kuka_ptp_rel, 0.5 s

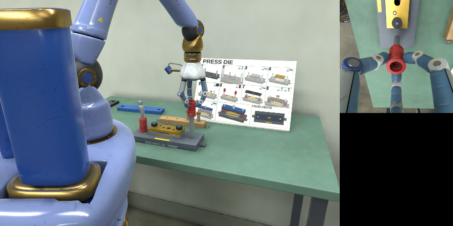R joints 54 19 1 119 -1 43 -2, 292 -305 165, -1 1 -100, 64 -77 -2, 25, tips 0 -21 146, 18 10 146, -16 10 146. Torso joints 583. Base. Camera -652 -258 469, 94 3 -34, 3 -100 -3

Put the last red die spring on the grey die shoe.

PTP_REL {A1 -0.98, A2 9.35, A3 -0.75, A4 2.02, A5 -1.06, A6 -11.14, A7 1.32}
GRIP(9.8)
